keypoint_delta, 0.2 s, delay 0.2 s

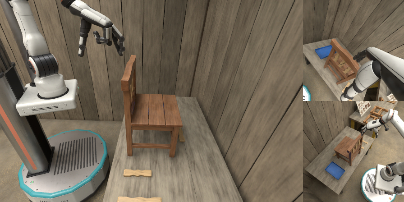R -211 190 688, 0 100 0, 95 0 32, 136, tips 21 -16 175, 34 148 177, 9 149 178, -14 57 94, -30 55 85. Base. Camera 780, 2 53 85, 100 -4 0

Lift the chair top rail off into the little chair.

R500500500500501501500500500t500500500i500500500m500500500l500500500 B553578492
